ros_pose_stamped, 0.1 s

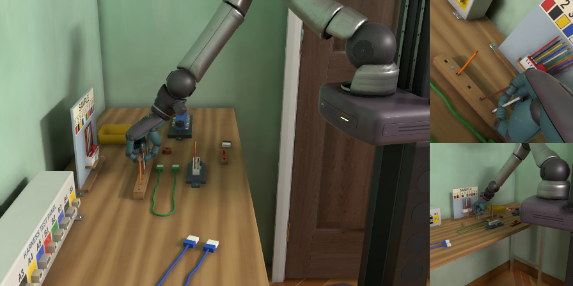R 599 -168 41, 0 0 -100, 100 8 0, 0, tips 17 39 106, 19 52 108, 7 43 70, -10 40 62, -21 39 57. Base. Camera 689 1033 548, -22 -91 -35, -97 23 1
pose: {position: {x: 0.5995, y: -0.1685, z: 0.0412}, orientation: {x: -0.678, y: -0.735, z: -0.002, w: 0.001}}
gripper: {position: 0.0000}
thumb: {thumb_x: 0.0172, thumb_y: 0.0387, thumb_z: 0.1057}
index: {index_x: 0.0193, index_y: 0.0516, index_z: 0.1078}
middle: {middle_x: 0.0066, middle_y: 0.0432, middle_z: 0.0703}
ring: {ring_x: -0.0099, ring_y: 0.0402, ring_z: 0.0625}
little: {little_x: -0.0210, little_y: 0.0390, little_z: 0.0567}
base: {forward: 0.0000, left: 0.0000, turn_left: 0.000}

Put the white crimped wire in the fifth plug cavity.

pose: {position: {x: 0.5992, y: -0.1681, z: 0.0491}, orientation: {x: -0.678, y: -0.735, z: -0.001, w: 0.001}}
gripper: {position: 0.0004}
thumb: {thumb_x: 0.0212, thumb_y: 0.0621, thumb_z: 0.0881}
index: {index_x: 0.0248, index_y: 0.0286, index_z: 0.0872}
middle: {middle_x: 0.0066, middle_y: 0.0432, middle_z: 0.0680}
ring: {ring_x: -0.0099, ring_y: 0.0402, ring_z: 0.0597}
little: {little_x: -0.0200, little_y: 0.0399, little_z: 0.0543}
base: {forward: -0.0002, left: 0.0002, turn_left: 0.000}
